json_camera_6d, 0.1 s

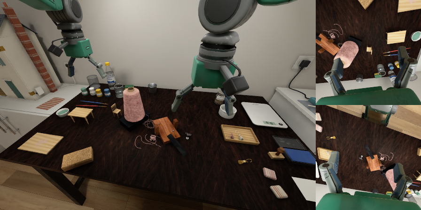R 112 17 328, 0 80 59, -99 -6 8, 116. L -280 -114 503, 0 81 59, -99 -6 9, 116. Base. Camera 515, -1 -80 -59
{"right": {"position": [0.112, 0.017, 0.328], "rotation": [-0.105, 0.591, -0.800, -0.994, -0.062, 0.085], "gripper": 0.116}, "left": {"position": [-0.280, -0.114, 0.503], "rotation": [-0.106, 0.590, -0.801, -0.994, -0.063, 0.086], "gripper": 0.116}, "base": [0.000, 0.000, 0.000]}

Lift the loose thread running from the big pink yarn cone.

{"right": {"position": [0.108, 0.016, 0.328], "rotation": [-0.105, 0.590, -0.800, -0.994, -0.059, 0.087], "gripper": 0.116}, "left": {"position": [-0.283, -0.113, 0.504], "rotation": [-0.106, 0.590, -0.800, -0.994, -0.059, 0.088], "gripper": 0.116}, "base": [0.001, 0.036, 0.069]}
